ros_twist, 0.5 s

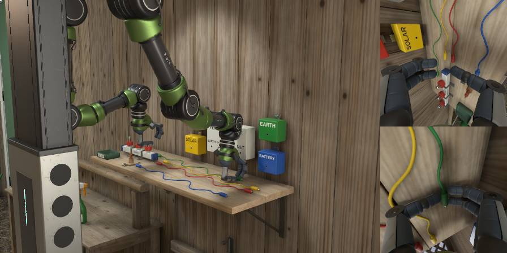R 622 -107 2, 40 -9 -91, 92 -2 40, 11, tips 0 -13 126, 12 15 130, -12 15 130. L 479 247 125, 65 4 -76, -76 9 -64, 22, tips 0 20 130, 12 -19 131, -12 -19 131. Base. Camera -603 -1251 499, 64 75 -17, 76 -65 -1

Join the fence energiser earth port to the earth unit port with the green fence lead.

right_twist: {linear: {x: -0.002, y: 0.001, z: -0.010}, angular: {x: 0.03, y: 0.03, z: 0.01}}
right_gripper: {position: 0.021}
right_thumb: {thumb_x: 0.000, thumb_y: -0.011, thumb_z: 0.009}
right_index: {index_x: 0.000, index_y: 0.000, index_z: 0.000}
right_middle: {middle_x: 0.000, middle_y: 0.000, middle_z: 0.000}
left_twist: {linear: {x: -0.001, y: 0.000, z: 0.001}, angular: {x: 0.00, y: 0.00, z: 0.00}}
left_gripper: {position: 0.022}
left_thumb: {thumb_x: 0.000, thumb_y: 0.000, thumb_z: 0.000}
left_index: {index_x: 0.000, index_y: 0.000, index_z: 0.000}
left_middle: {middle_x: 0.000, middle_y: 0.000, middle_z: 0.000}
cmd_vel: {linear: {x: 0.000, y: 0.000}, angular: {z: 0.000}}
